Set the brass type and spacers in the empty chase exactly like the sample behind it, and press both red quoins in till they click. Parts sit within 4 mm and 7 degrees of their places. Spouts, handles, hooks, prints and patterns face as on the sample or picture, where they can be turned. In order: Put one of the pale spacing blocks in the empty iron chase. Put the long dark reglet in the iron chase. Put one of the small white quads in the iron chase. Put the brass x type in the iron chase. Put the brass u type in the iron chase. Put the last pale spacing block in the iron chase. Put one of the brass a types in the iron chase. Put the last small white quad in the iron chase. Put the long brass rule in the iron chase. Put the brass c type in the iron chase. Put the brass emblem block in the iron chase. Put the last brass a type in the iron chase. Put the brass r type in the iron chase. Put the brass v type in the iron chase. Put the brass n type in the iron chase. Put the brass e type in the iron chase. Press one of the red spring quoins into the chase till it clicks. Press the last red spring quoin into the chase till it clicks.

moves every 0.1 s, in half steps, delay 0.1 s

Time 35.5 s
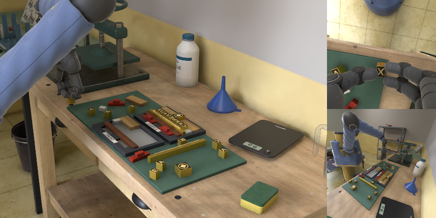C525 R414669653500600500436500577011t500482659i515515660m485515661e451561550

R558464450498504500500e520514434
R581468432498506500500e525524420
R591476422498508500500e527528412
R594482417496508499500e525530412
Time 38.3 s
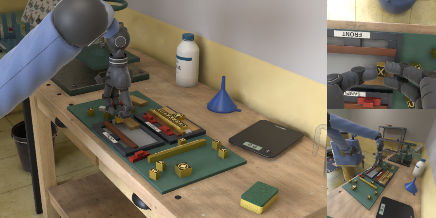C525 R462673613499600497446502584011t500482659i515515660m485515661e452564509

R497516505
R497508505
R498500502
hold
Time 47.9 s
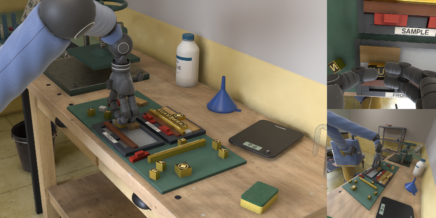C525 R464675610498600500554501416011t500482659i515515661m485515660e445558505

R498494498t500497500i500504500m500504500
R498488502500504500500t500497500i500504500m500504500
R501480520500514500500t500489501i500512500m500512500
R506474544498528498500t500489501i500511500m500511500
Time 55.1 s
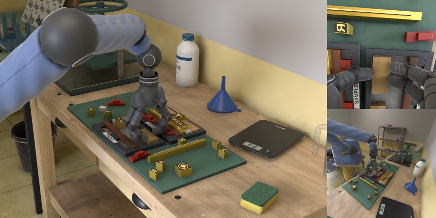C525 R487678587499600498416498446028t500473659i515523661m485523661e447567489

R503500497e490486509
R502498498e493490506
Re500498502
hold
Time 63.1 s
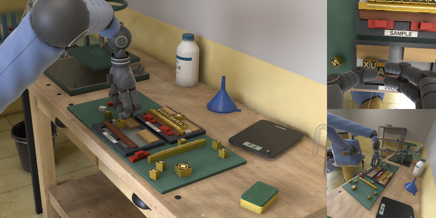C525 R466667605503600504554502416011t500482659i515515661m485515661e443560495

hold
R498496500
hold
R498498498
R497504497
R497508497
R497510497
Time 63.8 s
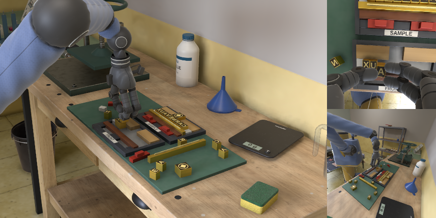C525 R466668605503600504554502416011t500482659i515515661m485515661e444561495

R496510499
R496514499
R496516499
R496516501
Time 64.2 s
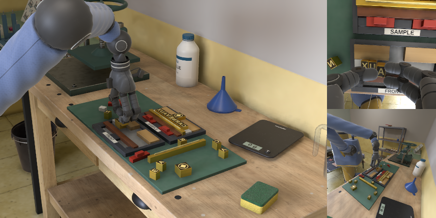C525 R466672605503600504554502416011t500482659i515515661m485515661e445562495

R497512503
R499508504
R499502504t500508495
hold
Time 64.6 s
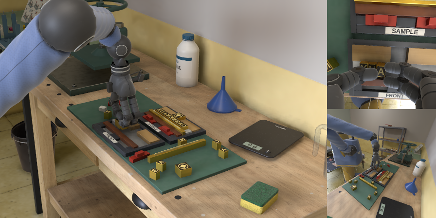C525 R466675606503600504554502416011t500482659i515515661m485515661e447563497

hold
hold
R498498498t500505497i500497498m500496498
R498500498t500501500i500499500m500499500
Rt500499500i500501500m500501500
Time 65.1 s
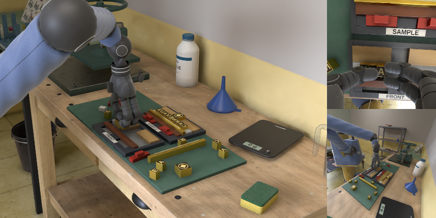C525 R466675606503600504554502416011t500482659i515515661m485515661e447563496

hold
R496494501t500498500i500502500m500502500
R497488503t500499500i500501500m500501500
R489480515500510500500t500495500i500506500m500506500
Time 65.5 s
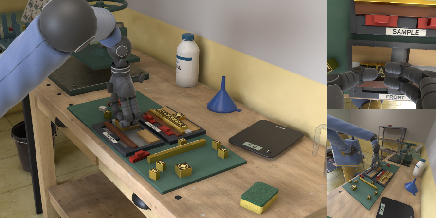C525 R466675606503600504554502416014t500481659i515516661m485516661e446563497

R478474532500522500500t500496500
R463472562502542500500i500504499m500504499
R448474588504560501500
R442482604507572503500
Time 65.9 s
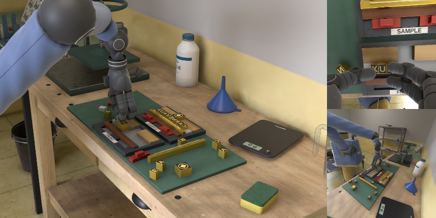C525 R461670615504600504534503406022t500477659i515521660m485521660e446558507

R440492606507574505500
R441502600507570505500
R445510591507564505500
R455514574507552505500e533526564
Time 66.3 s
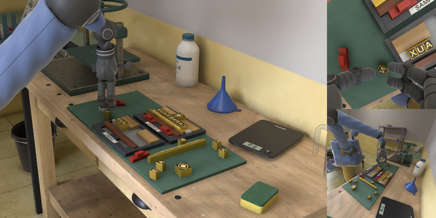C525 R449669637504600506484506401023t500477659i515521660m485521660e446555526

R469512554505538505500e543542546
R482508531505522503500e534536525
R489502513502510502500
R493498504502504500500
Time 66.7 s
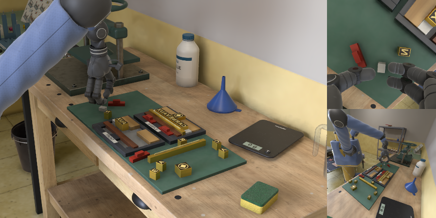C525 R444672647504600508461508408023t500477659i515521660m485521660e451560533

R496500501
hold
R498500498
hold
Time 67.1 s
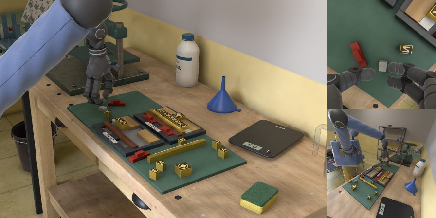C525 R444672647504600508460509409023t500477659i515521660m485521660e452560534

hold
R496510499
R495522497
R495530497500502500500
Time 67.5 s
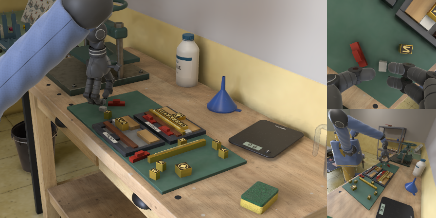C525 R443674647504600508460509409023t500477659i515521660m485521660e452561534

R496528499t500506500i500496500m500496500
R496520499t500507500i500495500m500495500
R496512499i500495500
Rt500504500i500495500m500495500
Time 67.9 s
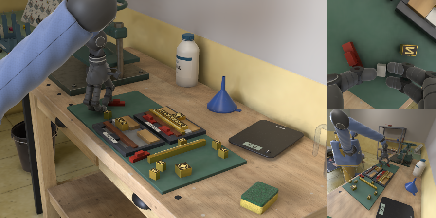C525 R443680647504600508459509409014t500482659i515518660m485518660e454563535

Rt500498500i500499500m500499500
R498500498t500501498i500498499m500498499
R498498498
R498496500t500503499i500498499m500498499
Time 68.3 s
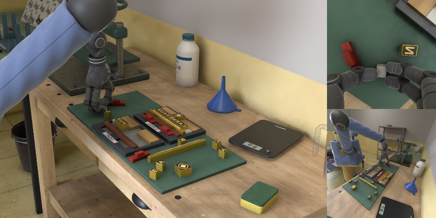C525 R443680647504600508459509409013t500482658i515517660m485517660e454563535

R498492500t500503499
Rt500504499i500497499m500497499
Rt500504498
Rt500505498i500496499m500496499
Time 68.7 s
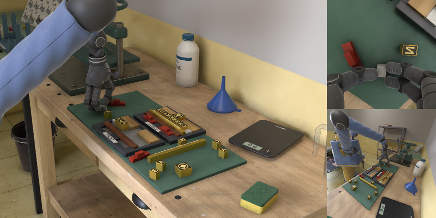C525 R443679647504600508459509409012t500482659i515517660m485517660e454563535

Rt500505497i500495498m500496498
Rt500506497m500495498
R498492498
R498482498
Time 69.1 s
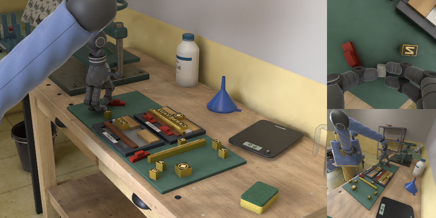C525 R443679647504600508459509409012t500482659i515516660m485516660e454563535

R498464498
R499450496500498500500
R508452482500492500500
R520464461498484500500e504506454
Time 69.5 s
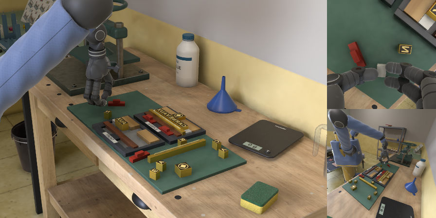C525 R444671645504600508461509408012t500482659i515516660m485516660e451560531

R539472430498470498500
R556474403498460498500
R563478387498454498500
R564482385497452497500
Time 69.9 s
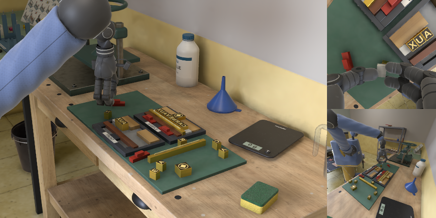C525 R454666627502600508486508401012t500482659i515516660m485516660e452564511

R566490384497452497500e504542392
R566498384495452497500e506548398
R566508383495452497500e503550403
R564512385495452497500e492540410
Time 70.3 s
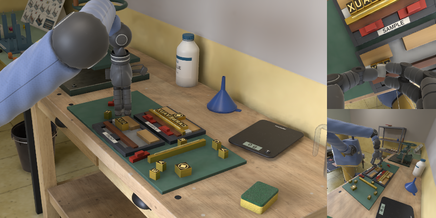C525 R468667603500600508521508402012t500482659i515516660m485516660e453574489

R561516390497454497500e462500423
R557518399497460497500e434456443
R545514418497468497500e431440467
R531510440497476497500e445452486
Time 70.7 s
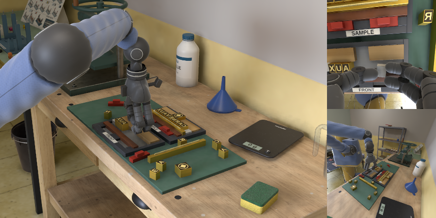C525 R480671583499600507548507413012t500482659i515516660m485516660e442570475

R519506465497486497500e470474495
R510502481498494498500e489490498
R503502493500498498500
Rm500494497
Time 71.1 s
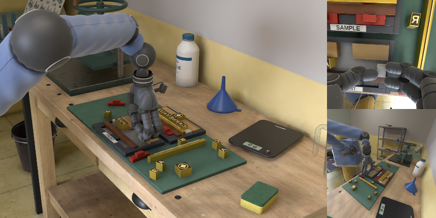C525 R483672578499600506554505416012t500482659i515516660m485516660e438566474

R496500499
hold
hold
hold
R498504500497500503500
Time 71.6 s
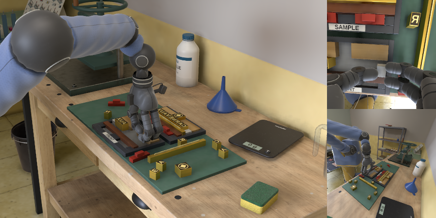C525 R483673578500600506554505416012t500482659i515516660m485516660e438566474

R500512502495500505500
R500520502495500505500
R498522500
R500516498
